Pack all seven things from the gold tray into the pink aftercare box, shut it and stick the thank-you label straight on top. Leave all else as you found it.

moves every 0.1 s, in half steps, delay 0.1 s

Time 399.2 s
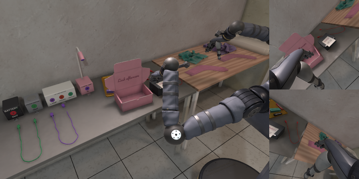C536 R624622514500600500467500594096t515488623i521606624m504606625r487607622l472604602e709595508 L535646458500600500533500406096t515512623i521394624m504394625r487393622l472396602e540652377

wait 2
Li501500500r500511501l500502501
Li502500500m501500500r500542494l502524507
Li502500500m502500500r502563467l506554496
Lr503549448l507560468
Lr502521458l505536455
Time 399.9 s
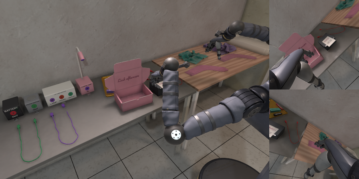C536 R624622514500600500467500594096t515488623i521606624m504606625r487607622l472604602e709595508 L535646458500600500533500406096t515512623i523395624m506394625r489458589l477452596e540652377

Ll501510466
Ll500499485
Lr500500498
Lr500500498l500499497
Ri501500500r500489501l500498501 Lr500500498
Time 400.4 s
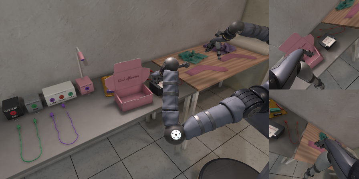C536 R624622514500600500467500594096t515488623i521606624m504606625r487607622l472604602e709595508 L535646458500600500533500406096t515512623i523394624m506394625r490461569l478461561e540652377

Ri502500500m501500500r500458494l502476507 Lr500500498
Rm502500500r502437467l506446496 Ll501500500
Rm502500500r503451448l507440468
Ri501500500r502479458l505464455 Lr500499499
Rl501490466
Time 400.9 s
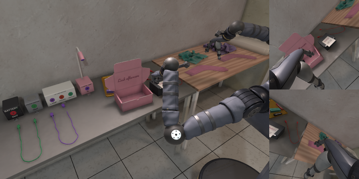C536 R624622513500600500467500594096t515488623i523605624m506606625r490539574l479538576e709595508 L535646458500600500533500406096t515512623i523394624m506394625r490460567l479461560e540652377

Rl500501485
Rr500500498
Rr500500498l500501497
R497502497497500501500r500500498
R493508491493498506500r500500498
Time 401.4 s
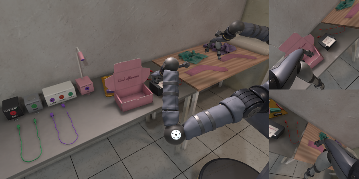C536 R624622513500600499467501594096t515488623i524605624m506606625r490539568l478539560e709596508 L535646458500600500533500406096t515512623i523394624m506394625r490460566l479461560e540652377

R486512486488498508500l501500500e504504501
R482516480483498511500r500501499e504502501
R476518474477498515500r500501499e503506503
R473522466472498517500e505508504
R468522460467500519500e505510504
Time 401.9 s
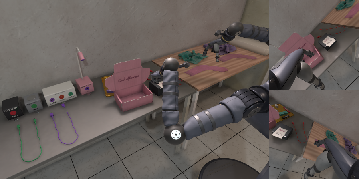C536 R618627506489598482464513592096t515488623i524605624m506606625r490540567l479539560e710597509 L535646458500600500533500406096t515512623i523394624m506394625r490460566l479461560e540652377

R465520452459502523500e507510505
R463516445452504524500e508516507
R462508442447506527500e508518507
R461500440442510529500e510520508
R459490439433516528500e508520507
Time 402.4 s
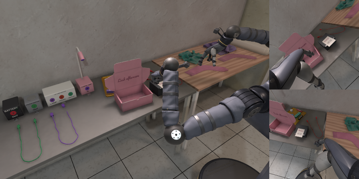C536 R607629490466575443462545581096t515488623i524605624m506606625r490540567l479539560e711601510 L535646458500600500533500406096t515512623i523394624m506394625r490460566l479461560e540652377

R458478443427520527500e510516506
R459466452421524527500e512520507
R458454464414528527500e510524508
R460444482407534524500e512528509
R462438504401538522500e514526508
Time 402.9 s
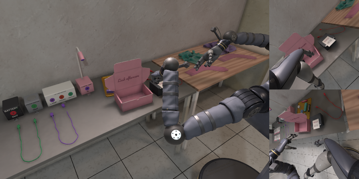C536 R595616478438509422461583540096t515488623i524605624m506606625r490540567l479539560e713607512 L535646458500600500533500406096t515512623i523394624m506394625r490460566l479461560e540652377

R465438529398542518500e512526507
R470444555394546514500e517524507
R478448569387548510500e518516505
R487452568381544503500e516504502
R496458554383538497500e513490499
